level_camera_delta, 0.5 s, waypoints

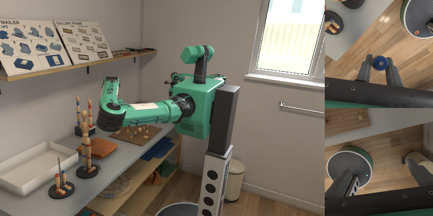R 132 647 1969, 0 100 0, 48 0 88, 110. L -242 542 1234, 3 99 -15, 99 0 16, 26. Base. Camera 927, 2 34 94, 100 -6 0

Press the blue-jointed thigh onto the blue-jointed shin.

R500500500500500500500 L346599426546545498475 B500500500
